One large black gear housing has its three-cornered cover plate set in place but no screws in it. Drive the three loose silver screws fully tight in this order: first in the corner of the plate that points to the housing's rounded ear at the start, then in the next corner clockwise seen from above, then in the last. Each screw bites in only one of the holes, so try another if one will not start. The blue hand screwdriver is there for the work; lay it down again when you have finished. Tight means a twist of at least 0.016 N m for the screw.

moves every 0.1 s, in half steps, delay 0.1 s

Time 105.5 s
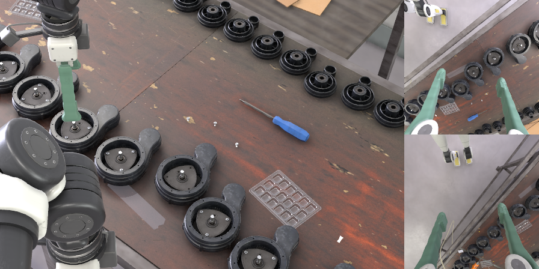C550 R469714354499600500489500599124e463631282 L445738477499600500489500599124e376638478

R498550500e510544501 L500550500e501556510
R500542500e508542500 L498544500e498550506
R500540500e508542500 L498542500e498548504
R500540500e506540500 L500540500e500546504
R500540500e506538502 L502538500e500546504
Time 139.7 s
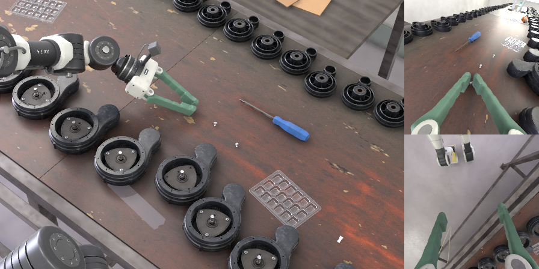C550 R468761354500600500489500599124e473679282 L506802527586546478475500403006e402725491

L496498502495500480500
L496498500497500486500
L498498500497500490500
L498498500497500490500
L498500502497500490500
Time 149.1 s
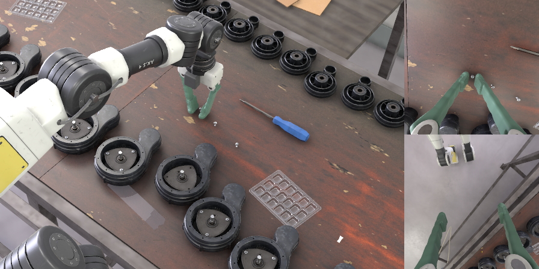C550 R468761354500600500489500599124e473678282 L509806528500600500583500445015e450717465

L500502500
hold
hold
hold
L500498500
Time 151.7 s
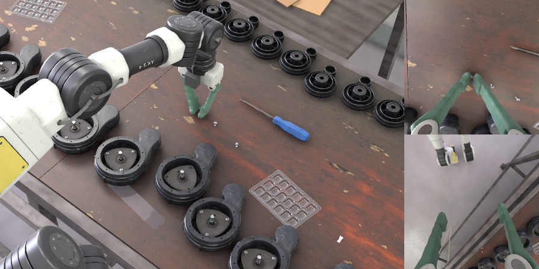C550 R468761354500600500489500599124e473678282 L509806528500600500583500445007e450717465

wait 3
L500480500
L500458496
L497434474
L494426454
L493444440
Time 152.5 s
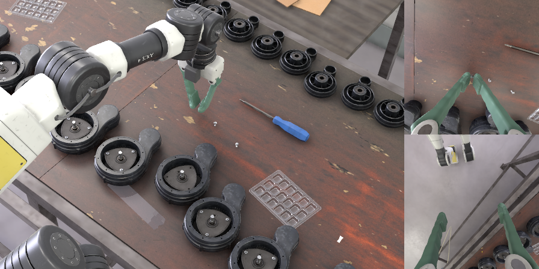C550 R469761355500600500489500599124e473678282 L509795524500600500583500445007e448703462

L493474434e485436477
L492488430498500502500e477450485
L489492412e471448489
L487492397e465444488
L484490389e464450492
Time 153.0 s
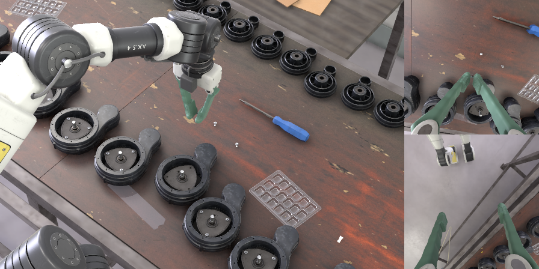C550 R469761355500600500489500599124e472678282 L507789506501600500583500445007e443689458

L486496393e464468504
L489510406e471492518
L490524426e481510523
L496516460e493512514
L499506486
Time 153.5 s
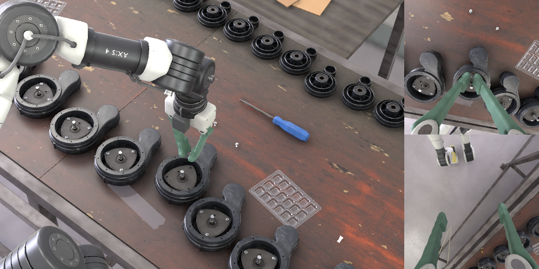C550 R468761354500600500489500599124e473678282 L503790479500600501583500445007e433683461

hold
hold
L500506502
L500512502e501512510
L500522502e501524518
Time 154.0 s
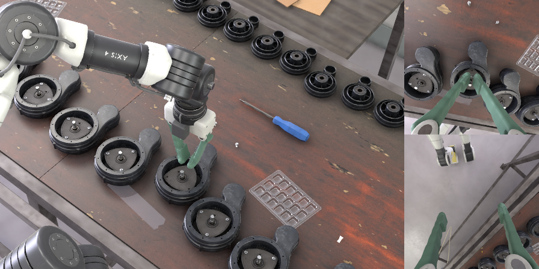C550 R468761354500600500489500599124e472678282 L503791478500600500583500445007e433683461

L500528502e503524516
L500526500
L502514498
L500506498
hold
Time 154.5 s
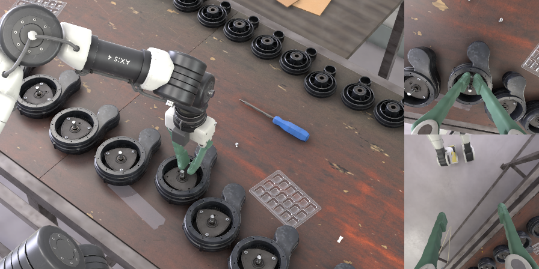C550 R468761354500600500489500599124e472678282 L503797478500600500583500445007e434688464

hold
L500498502
hold
L500500500
L500502500
hold
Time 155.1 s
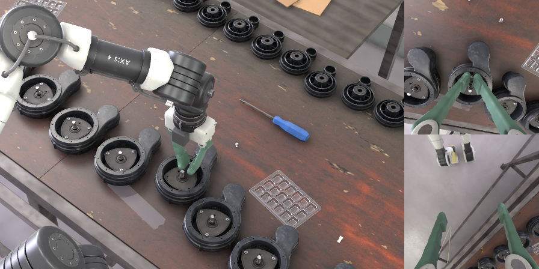C550 R468761354500600500489500599124e472678282 L503797478500600500583500445007e434688464

L500502500
hold
hold
L500498500
L500496500
L502498500
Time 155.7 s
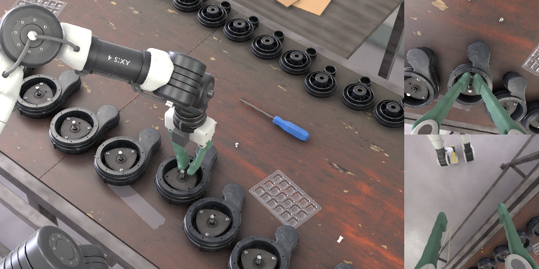C550 R468761354500600500489500599124e472678282 L503797478500600500583500445007e434688464

L502502500
hold
hold
hold
L500504500
L500506500
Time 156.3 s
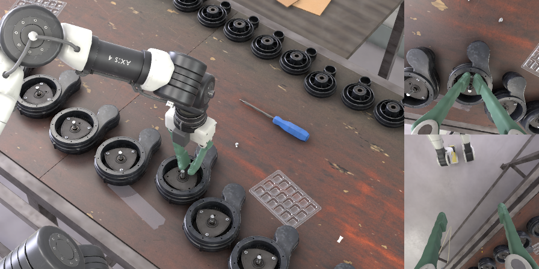C550 R468761354500600500489500599124e472678282 L503797478500600500583500445007e434688464

L500506500
L500506500
hold
hold
hold
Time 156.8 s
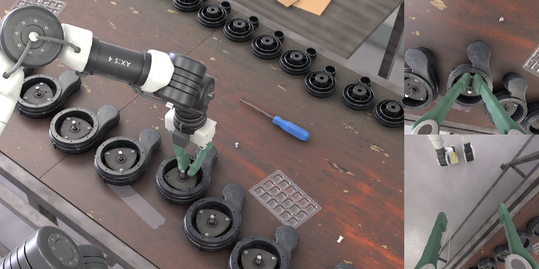C550 R468761354500600500489500599124e472678282 L503798478500600500583500445007e435689464

hold
L498506502
hold
hold
L500502500
L500498500
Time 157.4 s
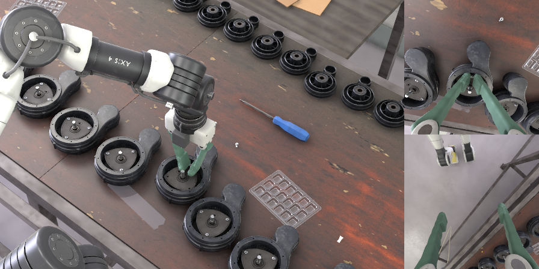C550 R468761354500600500489500599124e472678282 L503798478500600500583500445007e434689464

L500494500
L500492500
L500496500
L500502500
hold
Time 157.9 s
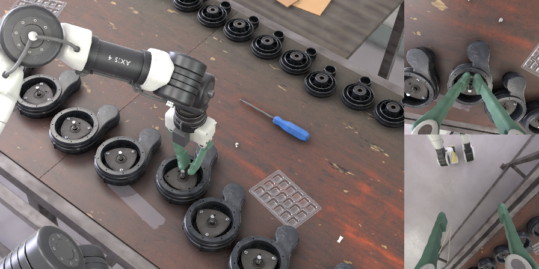C550 R468761354500600500489500599124e472678282 L503797478500600500583500445007e434688464

hold
hold
L500498500
L500496502
L500498502
L500502500
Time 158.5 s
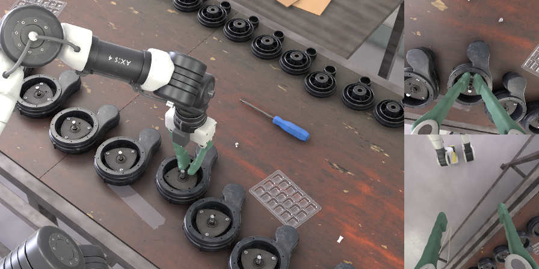C550 R468761354500600500489500599124e472678282 L503797478500600500583500445007e434688464

hold
hold
hold
L500498500
L500496500
L500498500
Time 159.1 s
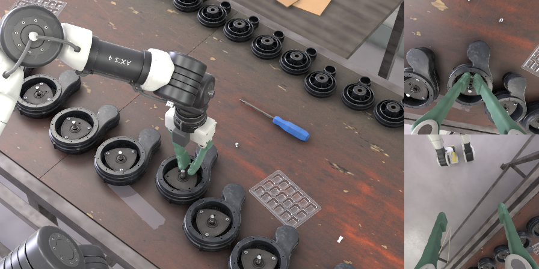C550 R468761354500600500489500599124e472678282 L503797478500600500583500445007e434688464

L500502500
L500504500
hold
hold
hold
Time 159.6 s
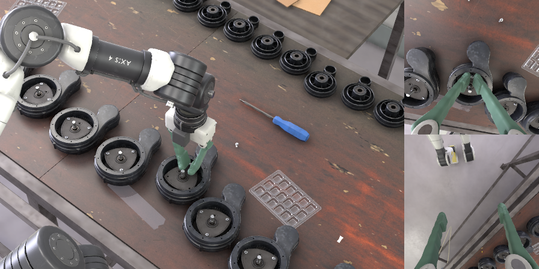C550 R468761354500600500489500599124e472678282 L503797478500600500583500445007e435688464

L500502500
L500504500
L500506500
L500506500
hold
hold
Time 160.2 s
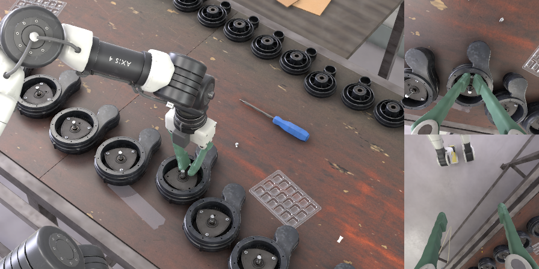C550 R468761354500600500489500599124e472678282 L503798478500600500583500445007e435689464

L500504500
L500506500
hold
hold
L500502500
L500498500
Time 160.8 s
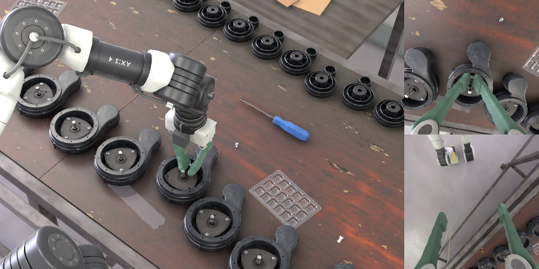C550 R468761354500600500489500599124e472678282 L503798478500600500583500445007e435689464

L500494500
L500492500
L500496500
L500502500
hold
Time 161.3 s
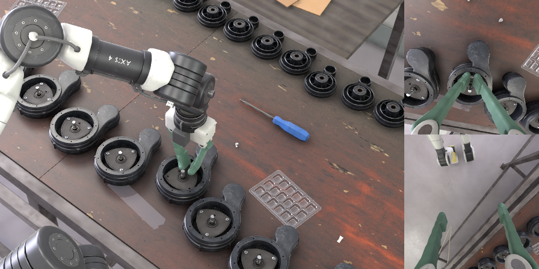C550 R468761354500600500489500599124e472678282 L503797478500600500583500445007e435688464

hold
hold
L500502500
L500504500
L500506502
hold
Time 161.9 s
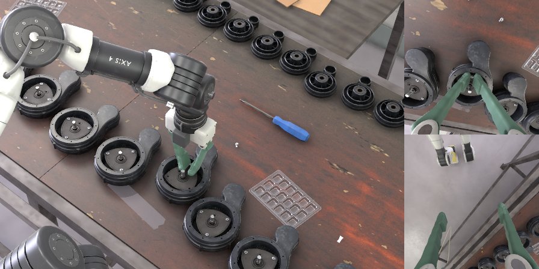C550 R468761354500600500489500599124e472678282 L503798478500600500583500445007e435689464

L500504500
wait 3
L500506500
hold
hold
L500502500
L500498500500500500500
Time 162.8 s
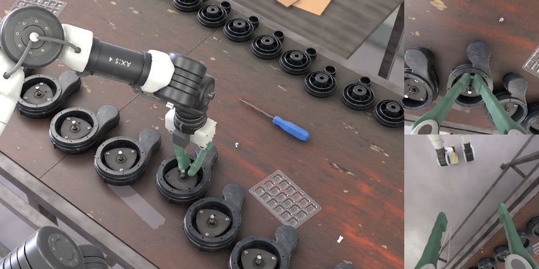C550 R468761354500600500489500599124e472678282 L503798478500600500583500445007e435689464

L500496500508500496500
L500494500514500491500e477494513
hold
L500500502502500498500e493508510
Le496510508
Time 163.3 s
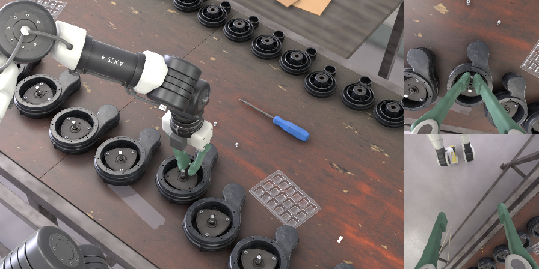C550 R468761354500600500489500599124e473678282 L503797478504600506583500445007e431689466

hold
hold
hold
hold
L500504500
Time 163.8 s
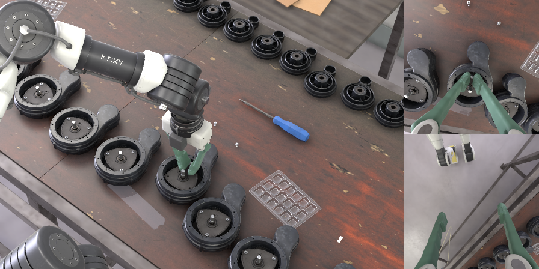C550 R468761354500600500489500599124e472678282 L503797478504600506583500445007e431689467

hold
L500504498
L500504498
L500504500
L500504500
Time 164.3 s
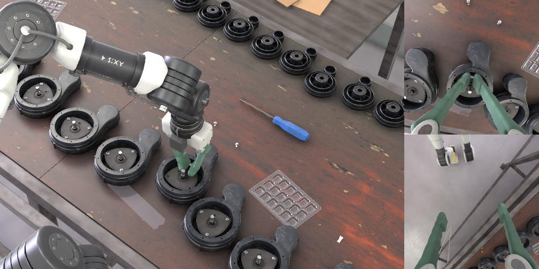C550 R468761354500600500489500599124e472678282 L503798478504600506583500445007e431690467

hold
hold
L500498500
L500488500
L500474500
L498466506
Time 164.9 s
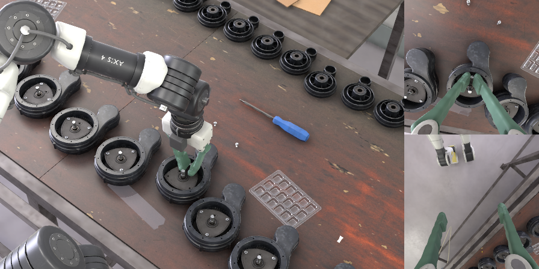C550 R469761354500600500489500599124e473678282 L503797478504600506583500445007e431689467

L492472538
L482486575498500502500
L477500593494500504500
L479510591494500504500
L482524575496500504500
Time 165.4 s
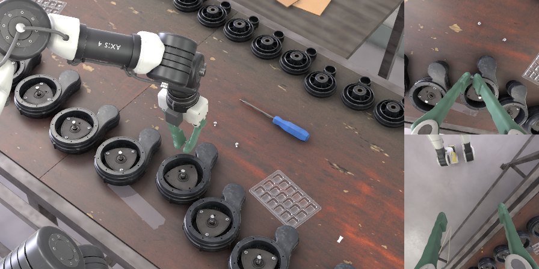C550 R468761354500600500489500599124e473678282 L500792492503600504583500445007e429689468

L487538555498500502500
L492552534
L497558518
L500542506
L500520502
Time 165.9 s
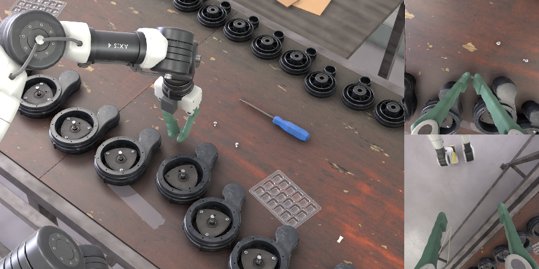C550 R468761354500600500489500599124e472678282 L497803505501600501583500445007e433697471

L500508498500500500500
L500504498
L500504500
hold
hold
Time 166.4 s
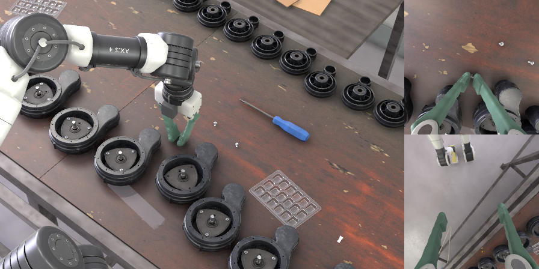C550 R468761354500600500489500599124e472678282 L497806506501600502583500445007e433699471

L500500500
hold
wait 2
L500500500500500500508
hold
hold
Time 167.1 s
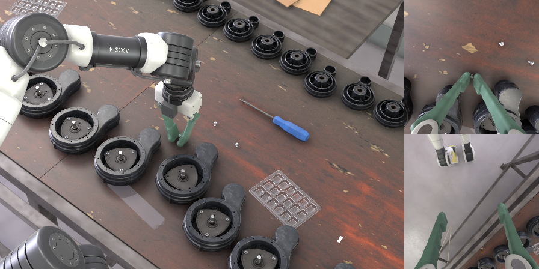C550 R468761354500600500489500599124e472678282 L497806506501600502583500445013e433699471

hold
hold
L500496498498500502500
L500496498496500502500
L500500498
L498504500
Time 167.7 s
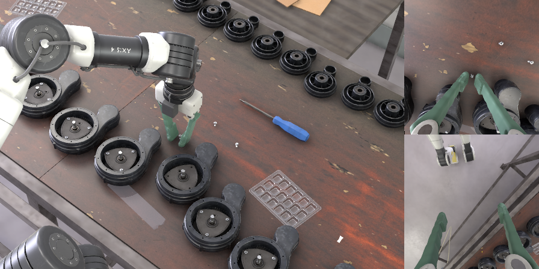C550 R468761354500600500489500599124e472678282 L497805505500600500583500445015e434699471

hold
L500502500
hold
hold
L500498500
L500496500
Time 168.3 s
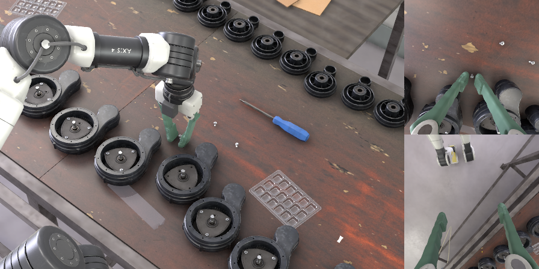C550 R468761354500600500489500599124e472678282 L497806505500600500583500445015e434699471

hold
L500502500
hold
hold
hold
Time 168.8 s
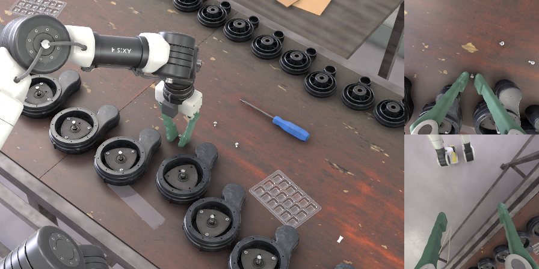C550 R468761354500600500489500599124e472678282 L497806505500600500583500445015e434699471

L500500498500500500495
hold
L500500500
hold
L500500500500500500497
hold
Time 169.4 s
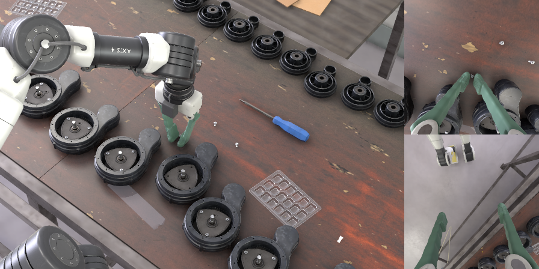C550 R468761354500600500489500599124e472678282 L497806505500600500583500445008e434699471

hold
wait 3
L500480500
L500460498
L503440484
L508432466
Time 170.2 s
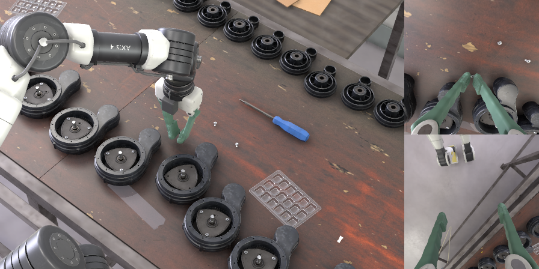C550 R469761354500600500489500599124e472678282 L497801505500600500583500445007e433697470

L513440447
L516460433
L520478425
L520490421
L516508429
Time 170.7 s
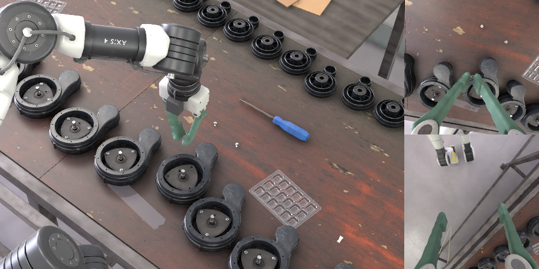C550 R468761354500600500489500599124e472678282 L501788490500600500583500445007e432687465

L513520445
L509518472
hold
hold
hold
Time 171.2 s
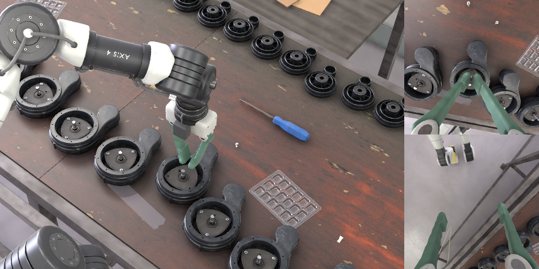C550 R469761354500600500489500599124e472678282 L503791478500600500583500445007e433687463

L498504500
L500512502500502500500
L500522502
L500528500
L500524500
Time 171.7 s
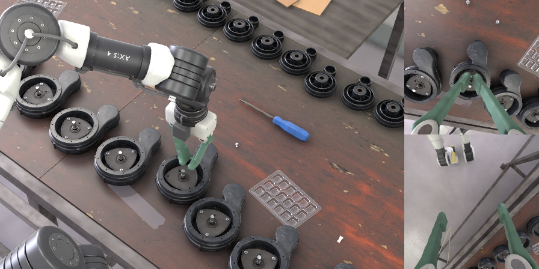C550 R468761354500600500489500599124e472678282 L503794478500600500583500444007e434688464

L500516500
hold
L498502500
hold
L500500500
